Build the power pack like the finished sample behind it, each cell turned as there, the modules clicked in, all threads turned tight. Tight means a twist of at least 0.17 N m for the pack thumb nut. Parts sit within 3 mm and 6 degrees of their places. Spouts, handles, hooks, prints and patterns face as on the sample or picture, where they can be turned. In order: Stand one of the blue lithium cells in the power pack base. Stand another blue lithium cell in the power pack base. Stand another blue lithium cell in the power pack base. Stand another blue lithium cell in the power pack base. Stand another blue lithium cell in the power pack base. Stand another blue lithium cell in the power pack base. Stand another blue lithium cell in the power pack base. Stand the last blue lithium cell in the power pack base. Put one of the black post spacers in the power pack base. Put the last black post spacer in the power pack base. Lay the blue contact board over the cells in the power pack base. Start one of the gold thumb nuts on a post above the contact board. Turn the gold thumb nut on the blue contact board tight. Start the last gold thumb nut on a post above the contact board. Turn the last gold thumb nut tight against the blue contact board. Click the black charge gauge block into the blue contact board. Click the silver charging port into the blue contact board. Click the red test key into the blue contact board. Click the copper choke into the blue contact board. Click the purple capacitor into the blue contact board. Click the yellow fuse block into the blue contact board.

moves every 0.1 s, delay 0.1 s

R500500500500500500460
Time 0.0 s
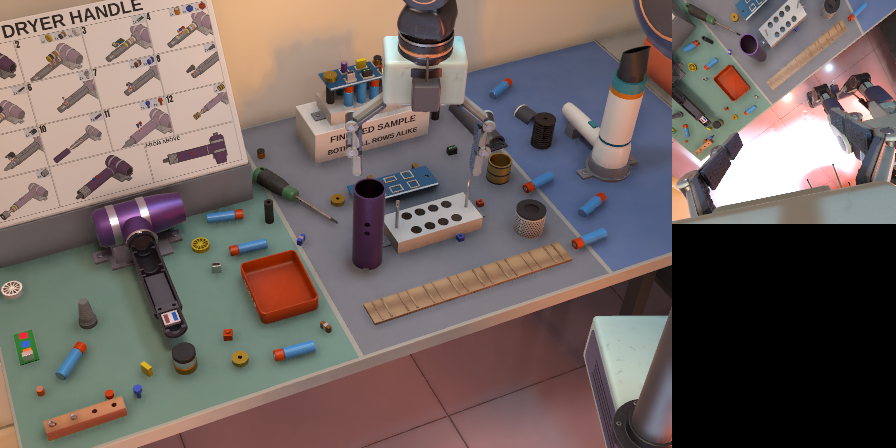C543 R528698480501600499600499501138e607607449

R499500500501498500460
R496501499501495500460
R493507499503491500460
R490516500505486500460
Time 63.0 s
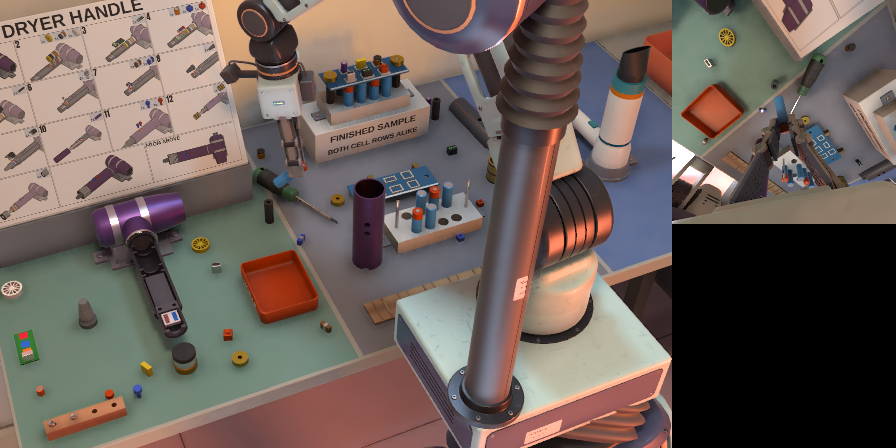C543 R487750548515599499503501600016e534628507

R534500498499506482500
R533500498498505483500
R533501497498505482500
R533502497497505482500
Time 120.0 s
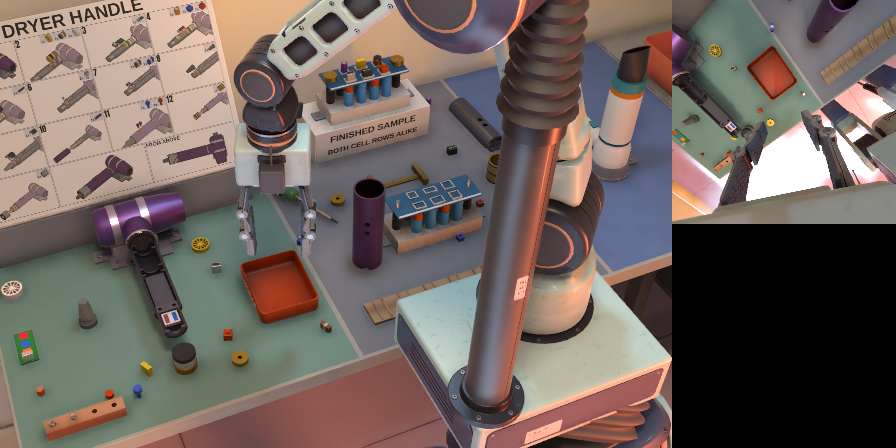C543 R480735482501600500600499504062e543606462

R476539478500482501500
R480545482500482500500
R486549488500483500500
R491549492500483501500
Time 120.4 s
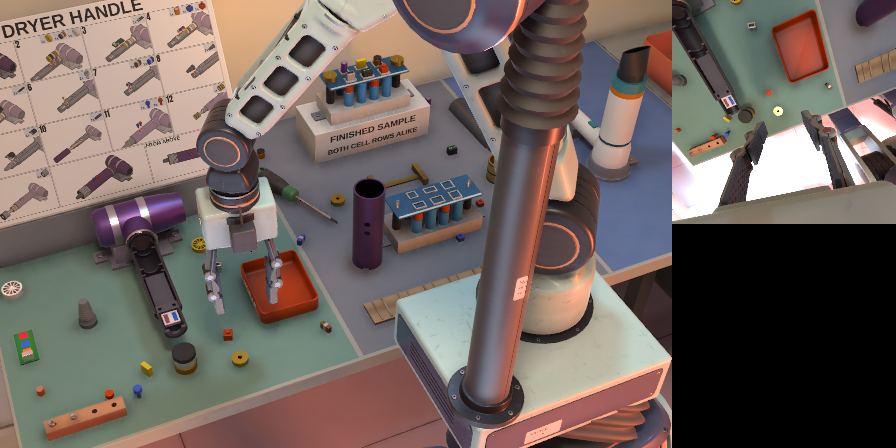C543 R469751472502600500595499530062e524613464

R496540496499486501500
R498528499500491501500
R499516501500496501500
R500508500
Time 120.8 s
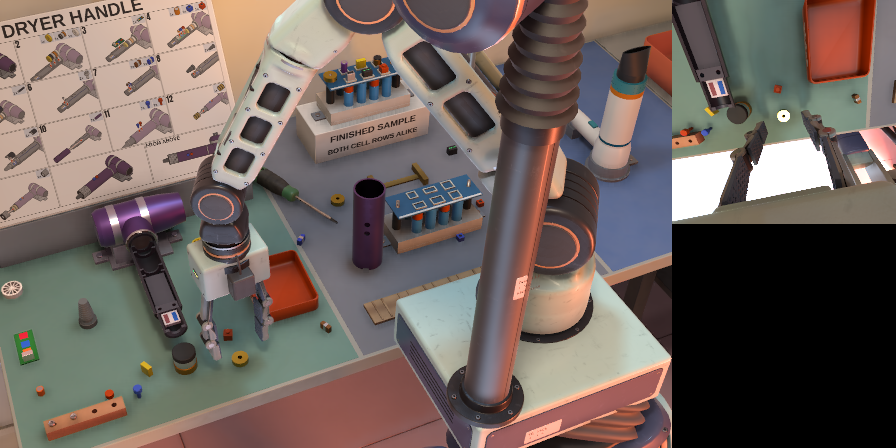C543 R467769470502600500587499549062e511623467

R500503501
hold
hold
hold
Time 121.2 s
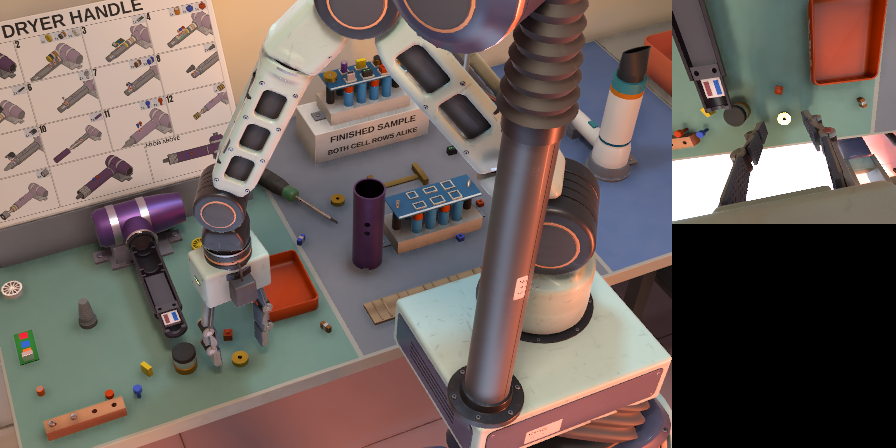C543 R467771470501600499587500550062e509624467

hold
R501507500500500501474
R501514500501500501500
R501514500
R500511500
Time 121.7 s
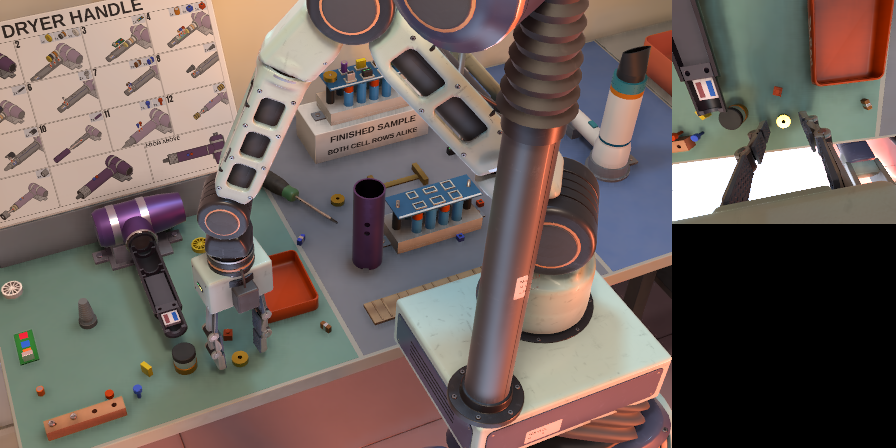C543 R467775470500600500587500550047e507626467

R500506500
hold
hold
R500500500500500500464
hold
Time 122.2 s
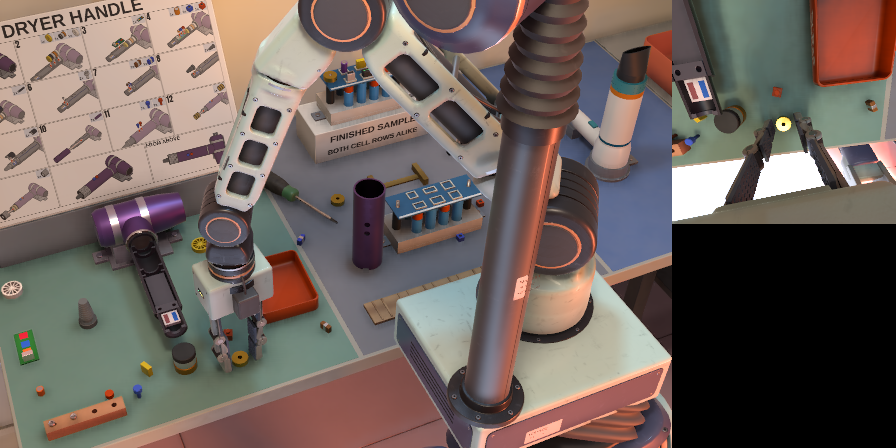C543 R467777470500600500587500550036e505627467

hold
hold
hold
hold
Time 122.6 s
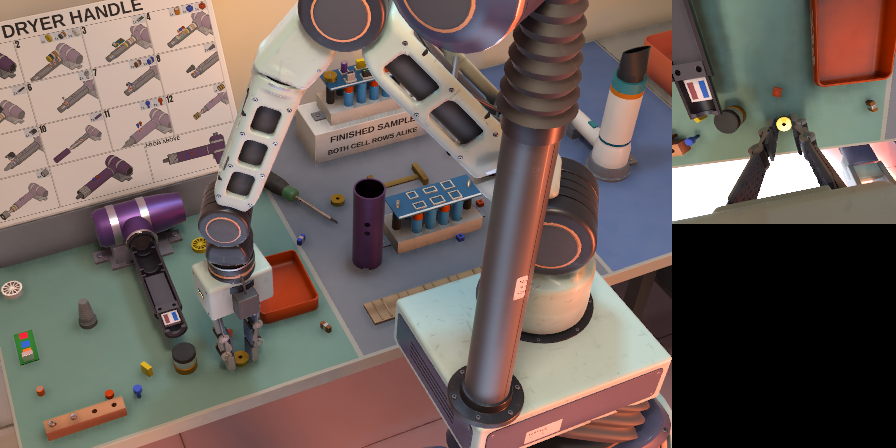C543 R467777470500600500587500550023e505627467

hold
hold
R500498500
R500490500500498500500
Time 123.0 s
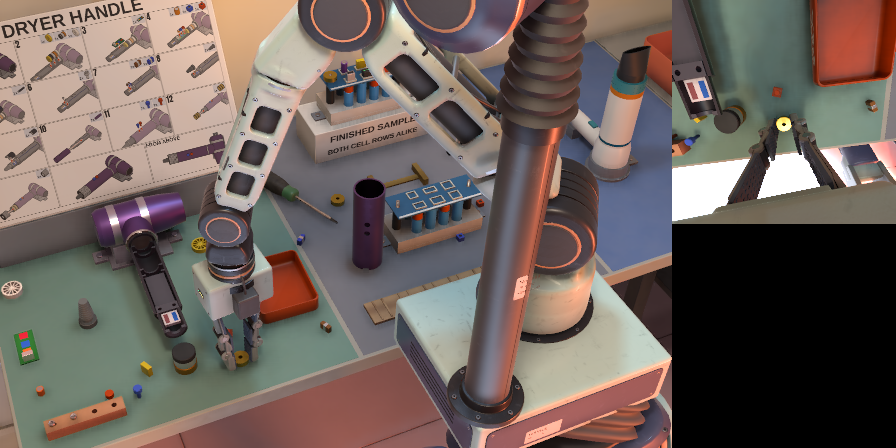C543 R467777470500600500587500550022e505627467

R501478500500496500500
R503464502500492500500
R506453505500488500500
R511449509500486500500
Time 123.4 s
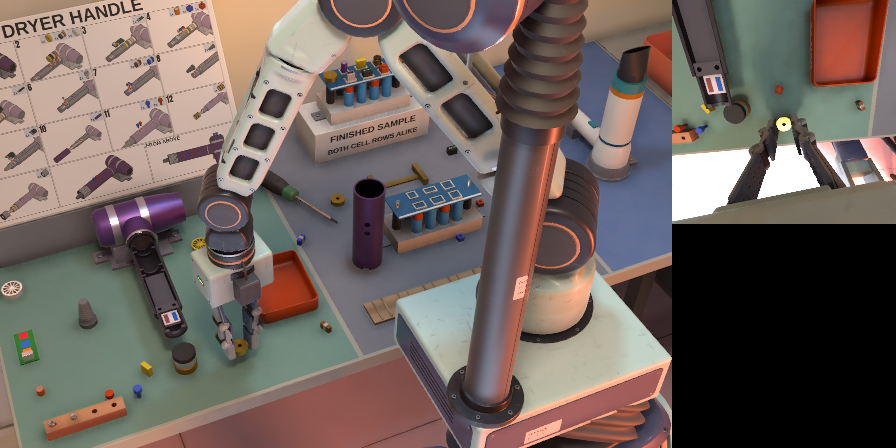C543 R468768470500600500583500555022e512622467

R515453513500486499500
R521457517500486499500
R525460522500486499500
R530465526500486499500
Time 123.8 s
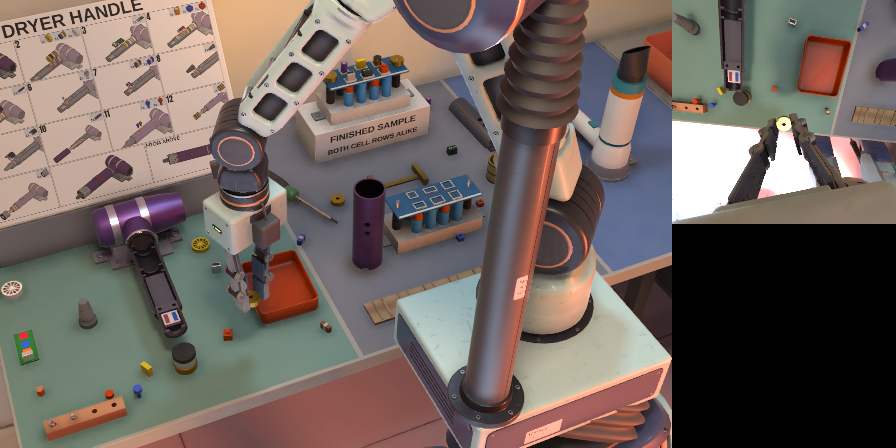C543 R474747476499600501570500572022e532610467

R533472528500486499500
R535478531500486499500
R538482533500486499500
R539488534500486499500
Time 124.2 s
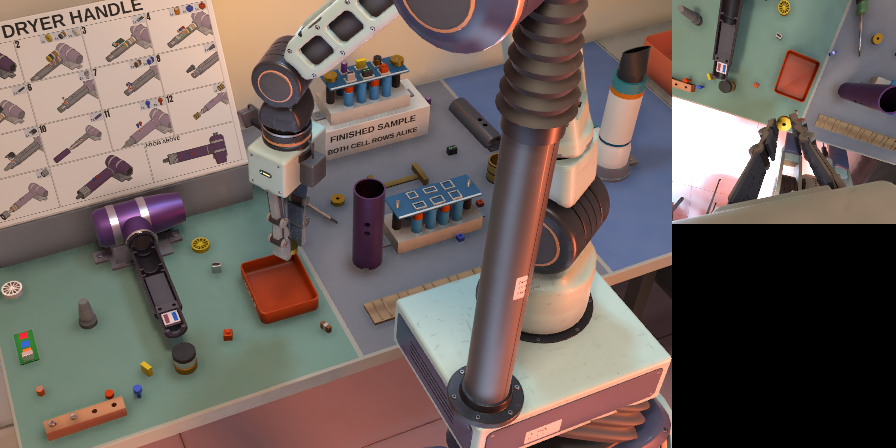C543 R488734488499600500552501585022e550605463

R539491534501485499500
R540494535501485499500
R539497535501486499500
R540499536500486499500
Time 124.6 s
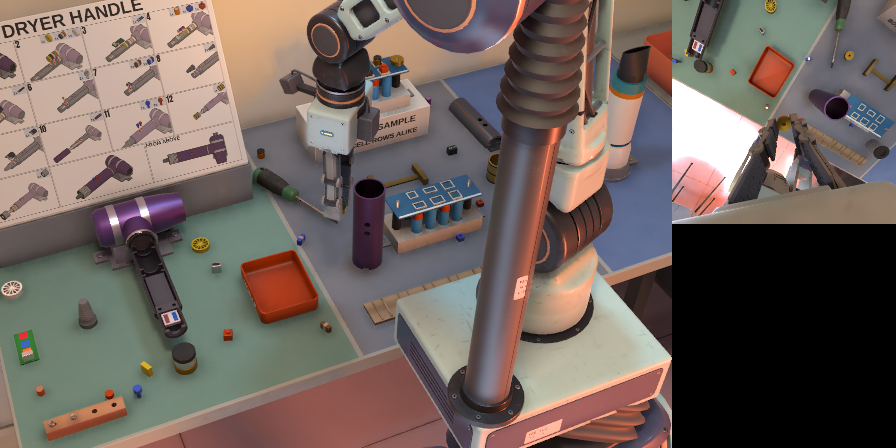C543 R505729503499600499533501594022e559603460

R540500535501486499500
R539502535501486499500
R541503536501485499500
R541505536501485499500
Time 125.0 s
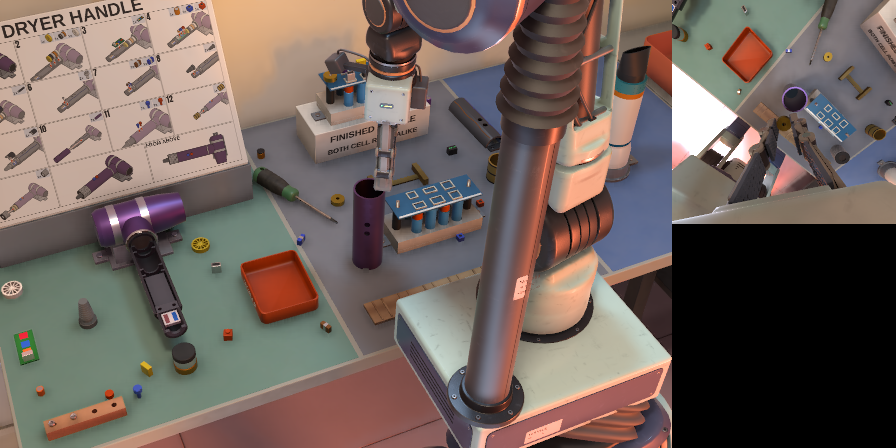C543 R522729518499600499512501599022e561603462

R539507534501486499500
R539510534501486499500
R538513534501486499500
R537518534501486499500
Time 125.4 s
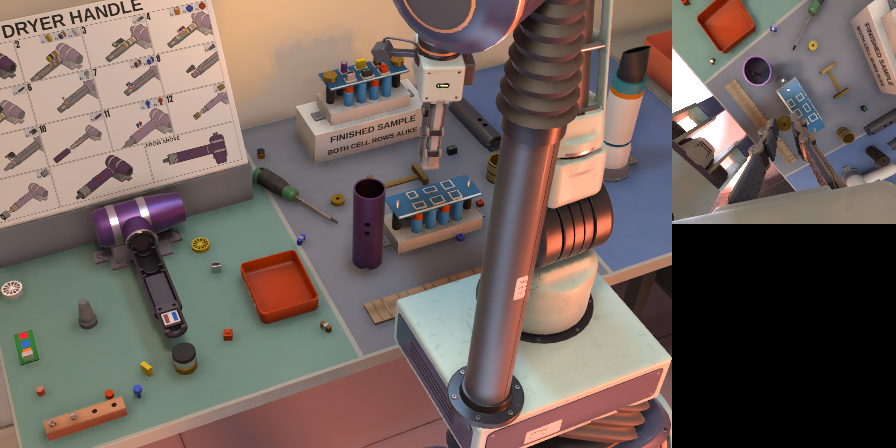C543 R540732533499600499490501600022e560604470

R534523530501486499500
R528531525501486499500
R521537518501487499500
R511533511501490499500
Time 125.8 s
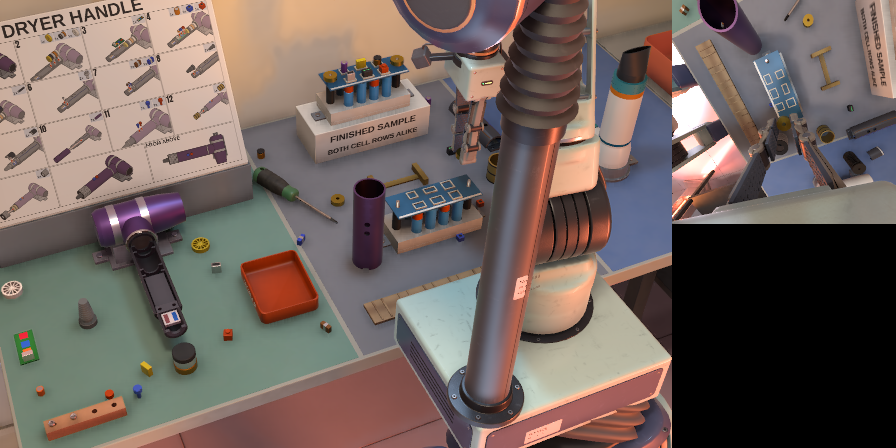C543 R555742546499600498470501595022e559609486

R503523504501494500500
R500512500
R500506499
R499502500
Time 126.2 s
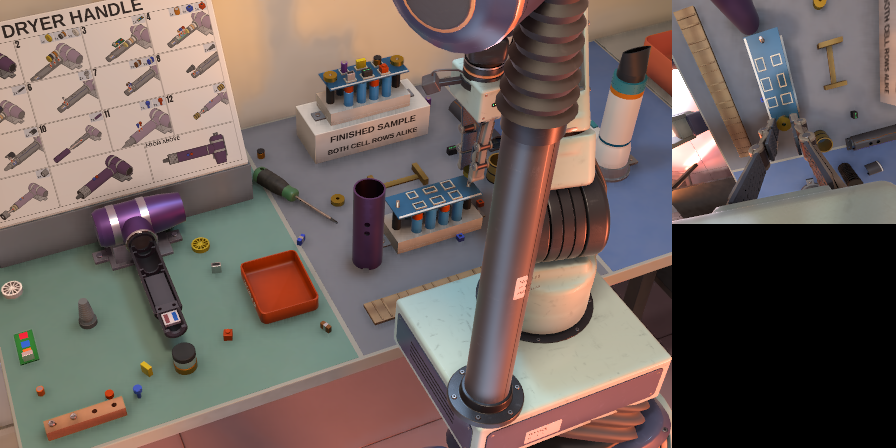C543 R558753549500600499460501592022e559613496

hold
hold
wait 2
R500502500499500500500
R500504500
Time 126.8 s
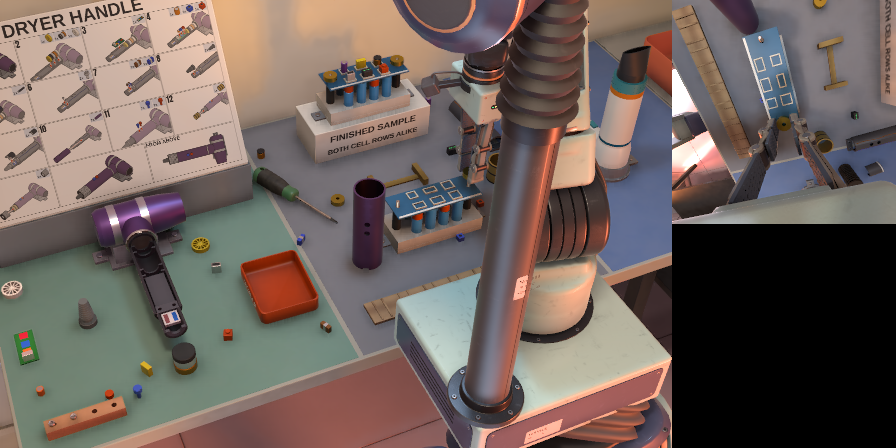C543 R557754549500600499460501592022e559613496

R500504500
R500503499
R500504499
R500506500
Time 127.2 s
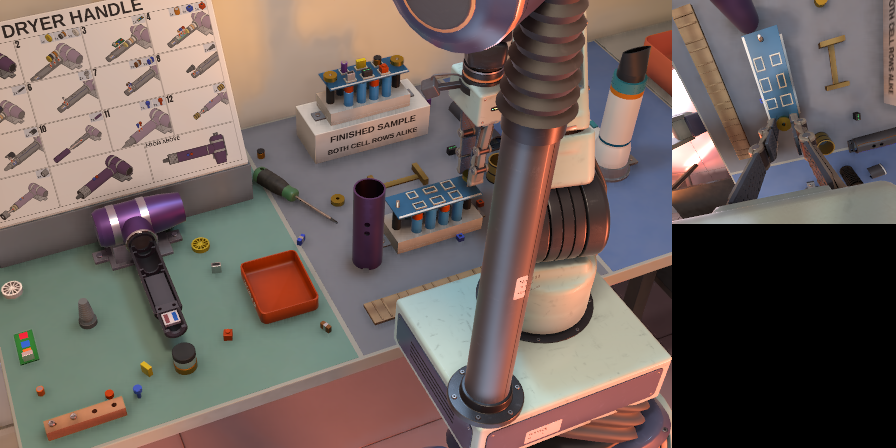C543 R557755549500600498460501592022e559614498

hold
hold
hold
R500500500
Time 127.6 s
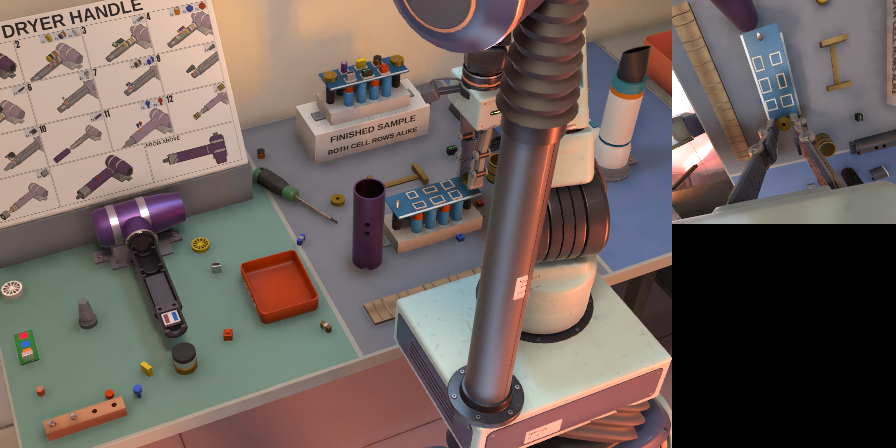C543 R557757549500600498460501592022e559615499

R500501500
R500503500
R500504500500504500500
R500503500500523500500
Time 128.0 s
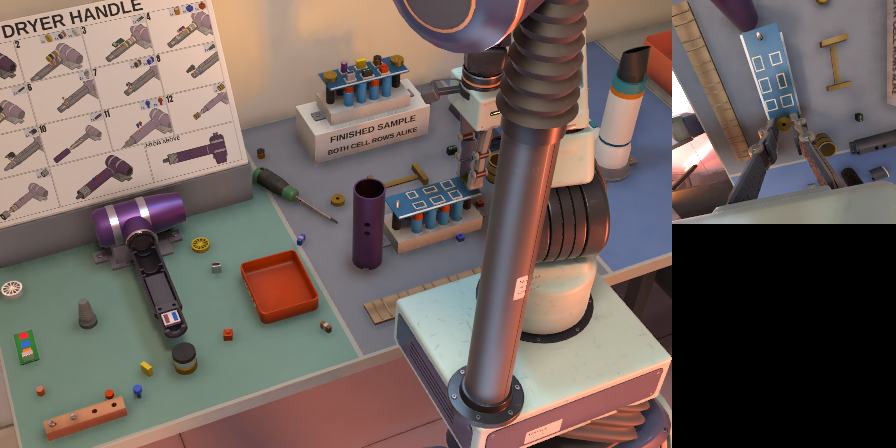C543 R557757549500600498460501592022e559615499

R500501500500543500500
R500501500500552500500
R500501500499554500500
R500501500499555499500e480504500
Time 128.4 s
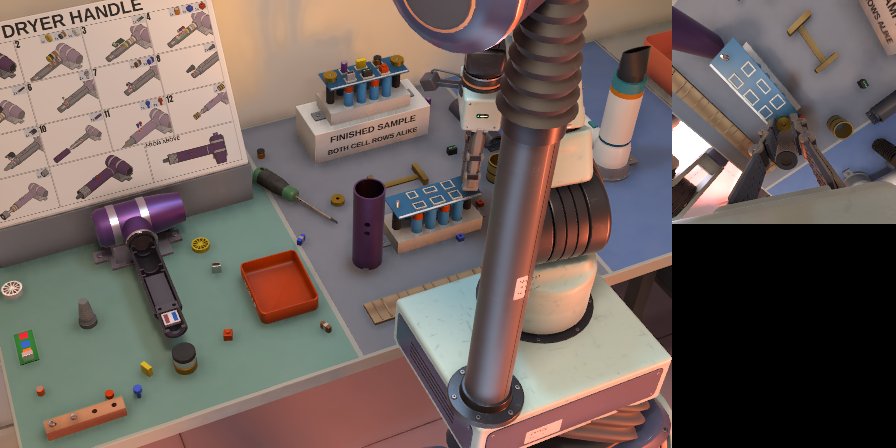C543 R557758549499600498513502599022e555616499

R500501500499555499500
R500501500499555499500
R500501500499555500500
R500501500500554500500e480506501
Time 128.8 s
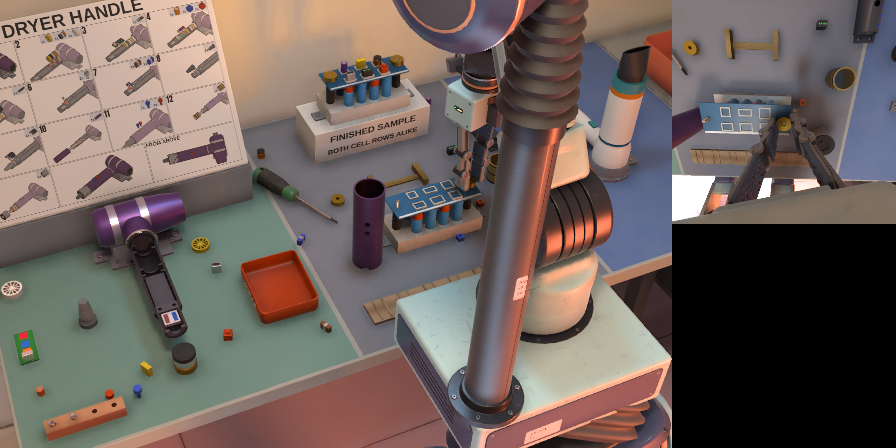C543 R557758549499600498583502556022e547617499

R500501500499554499500
R500501500499555499500
R500501500500555499500
R500501500500555499500
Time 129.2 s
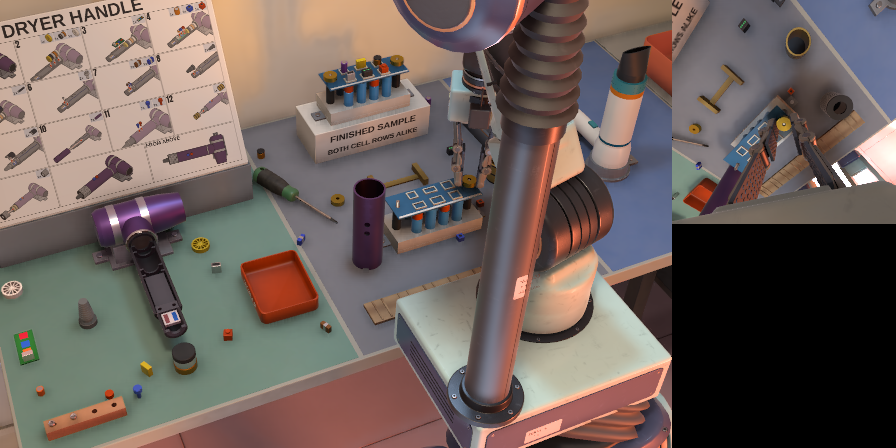C543 R557758549499600498597501477022e539619499

R500501500499554499500
R500501500499555499500
R500501500499555499500e474514500
R500501500499555499500
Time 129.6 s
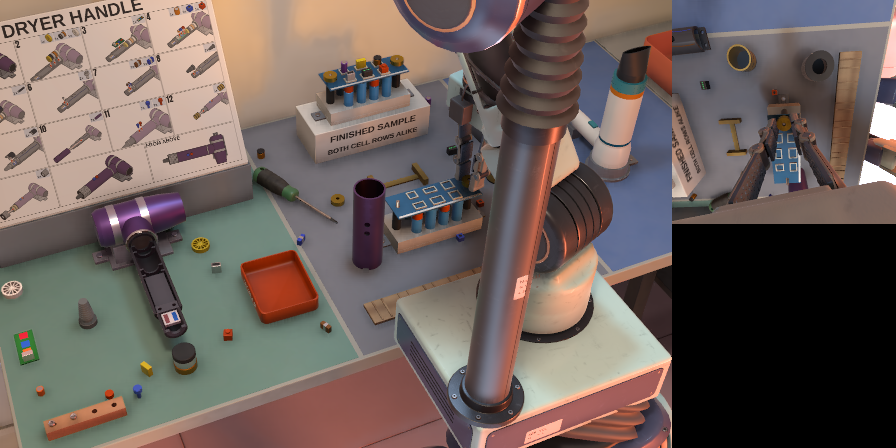C543 R558758549499600499549500413022e531622498

R500501500498554499500
R500501500498555499500
R500501500499555500500
R500501500499555500500e477519501
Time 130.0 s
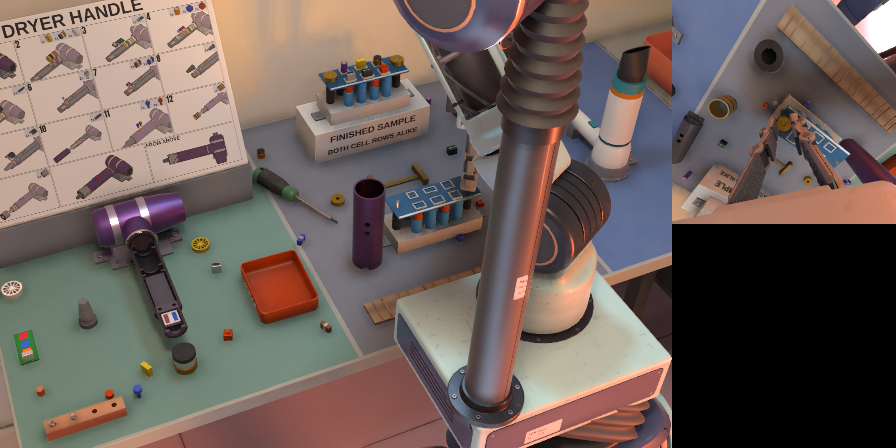C543 R558758549499600499469499405022e521628497

R500501500499555500500
R500501500499555500500
R500501500499554500500
R500501500499554500500e481521502
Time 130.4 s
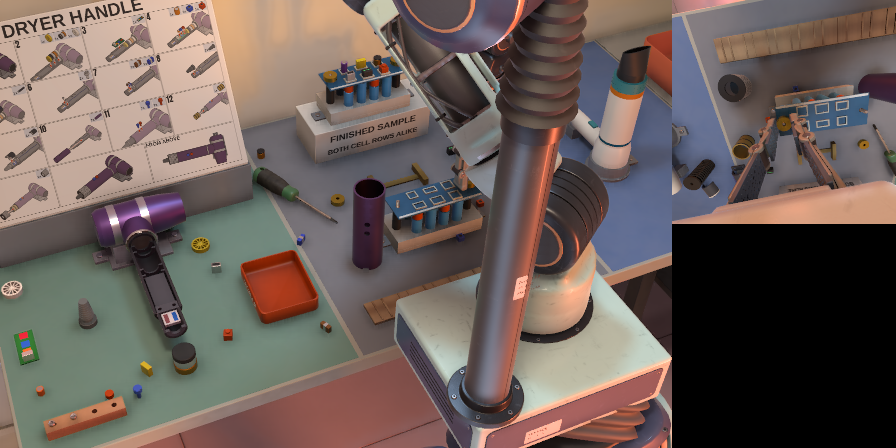C543 R558758549499600499409499459022e512635497

R500501500499555500500
R500501500499553500500
R500501500499549500500
R500501500499530500500
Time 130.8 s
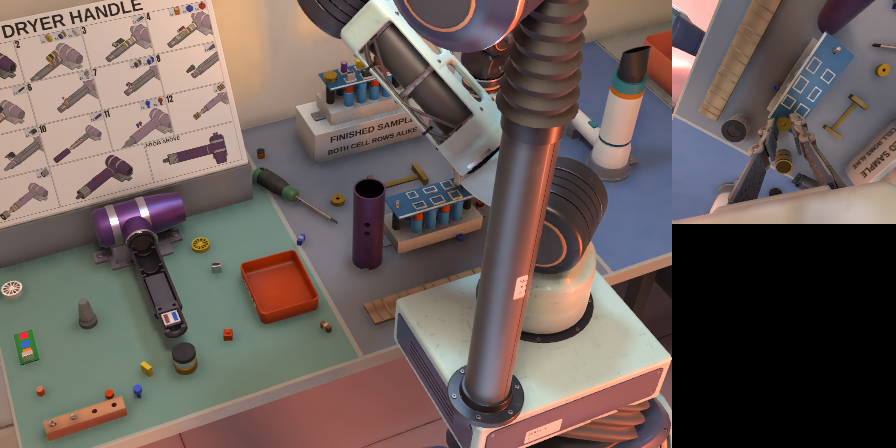C543 R558758549499600499408500539022e504643497

hold
hold
hold
R500501500499500500510
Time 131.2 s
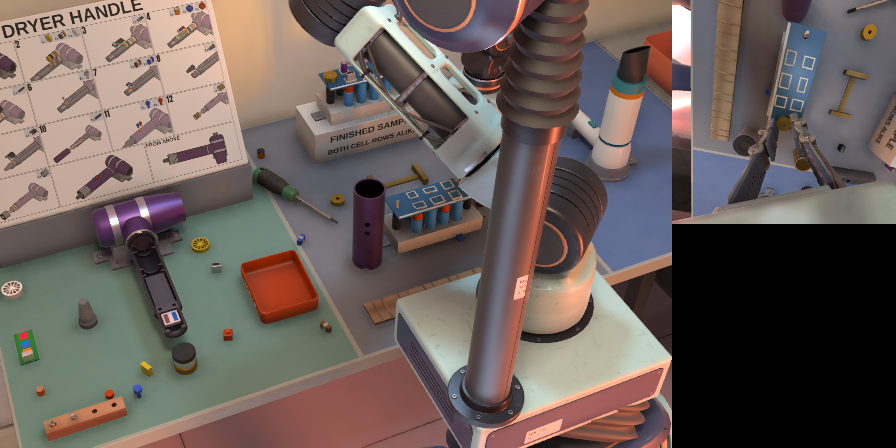C543 R558758549499600499421500562022e503645497

R500501500499500500507
hold
hold
R500500500500488500500e501499499
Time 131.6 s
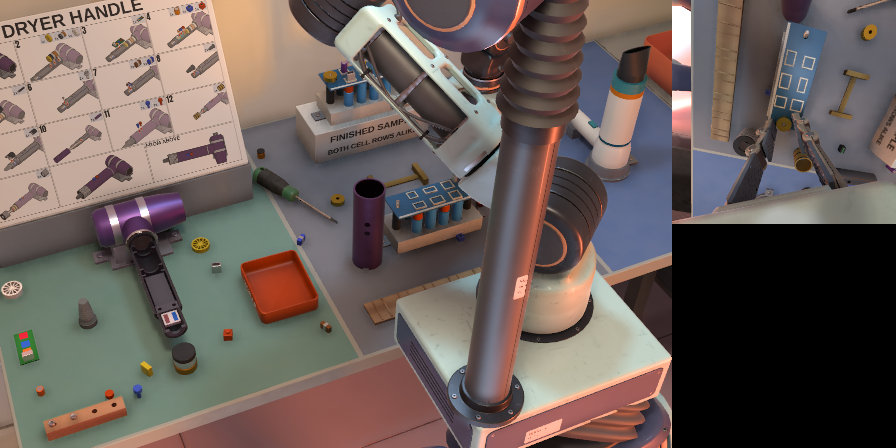C543 R558759549499600498421501562030e503645498

R500499500501466500500
R500498500501450500500
R501499500500446500500e514483500
R500500501500445500500
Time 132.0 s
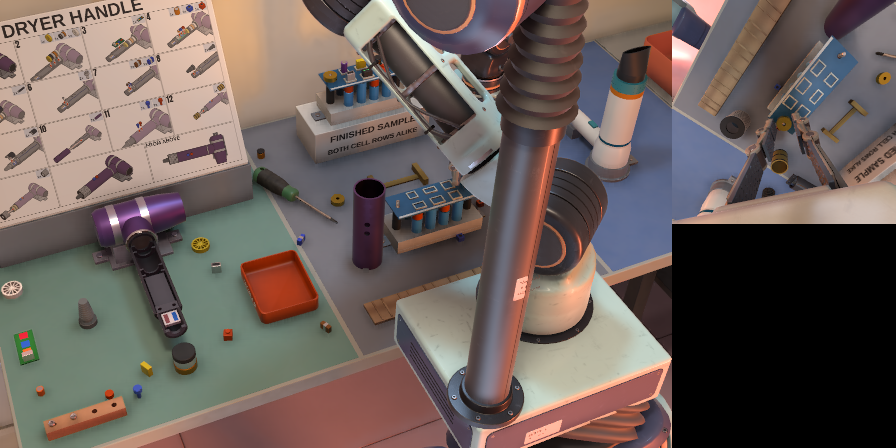C543 R558758549499600498401500513030e506641497

R500500501500444501500
R500499500500444501500e518483501
R500500499500445501500
R499500499501446500500
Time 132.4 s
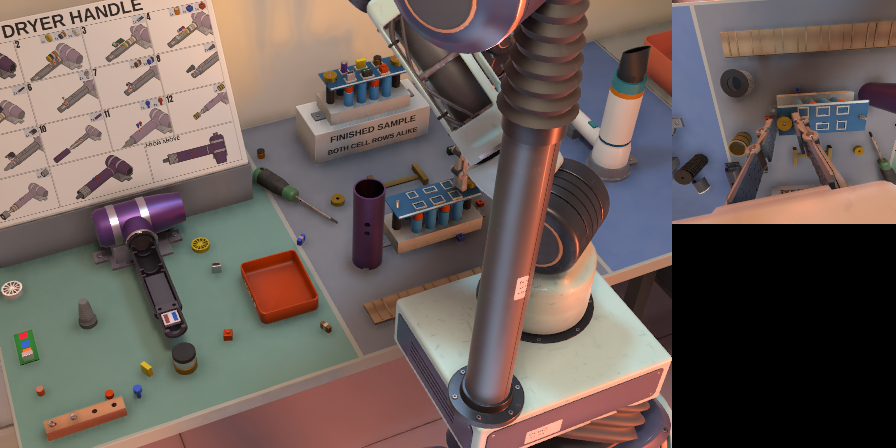C543 R558758549499600498424498435030e513634498

R501500500501446500500
R500500500500446501500
R500500501500446501500e519488502
R500499500500445500500
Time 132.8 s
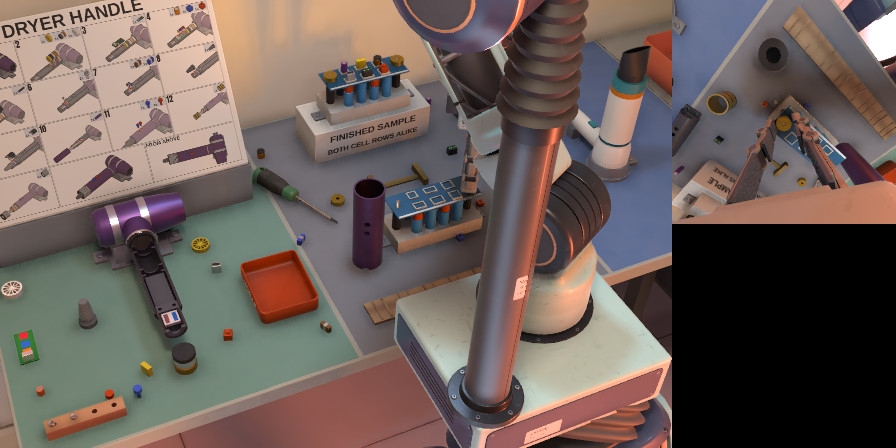C543 R557758549499600498496498400030e523627498

R500500499500445500500
R500500500500445501500
R500500500500446501500
R500500500501444501500
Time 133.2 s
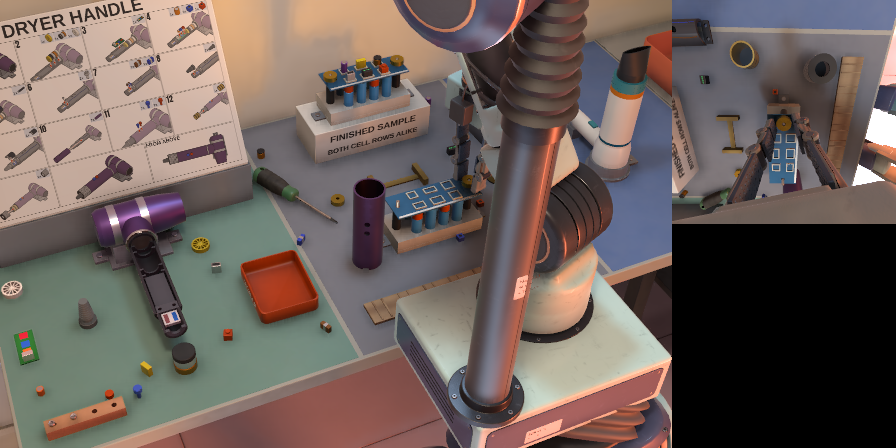C543 R558758549499600498571499430030e532622498

R500500500500445501500e518493500
R500499500500445500500
R500500500500446500500
R500500500500446501500
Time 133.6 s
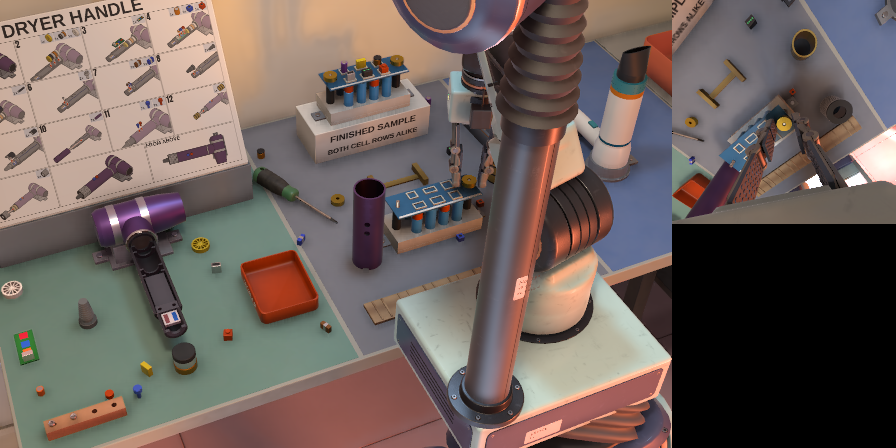C543 R557758549500600498600500506030e540619498

R500500500500445501500
R500500500501446501500
R500500500501445501500
R500500500500445500500e513498501
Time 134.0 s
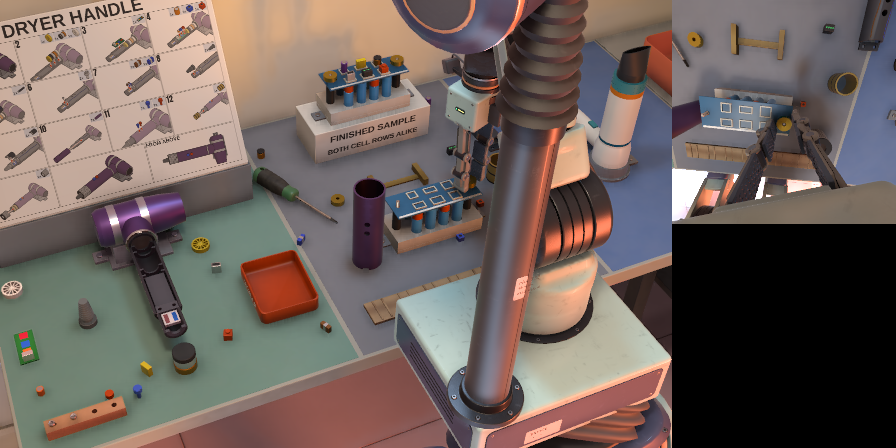C543 R557758549499600498563502577030e549617499

R500500500500445500500
R500500500500446501500
R501500500500446501500
R500500500500452500500
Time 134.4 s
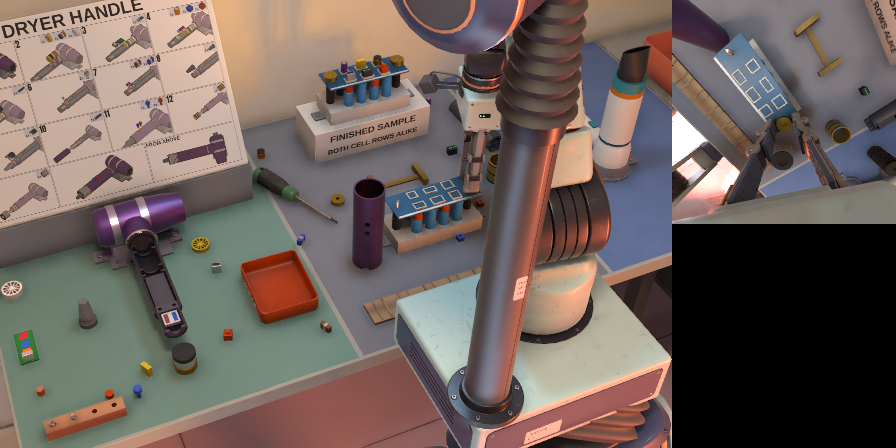C543 R558758549499600498485502599030e556616500

R500500500501462500500
R500500500500476501500
R500500499500490501500
R499500500500498500500
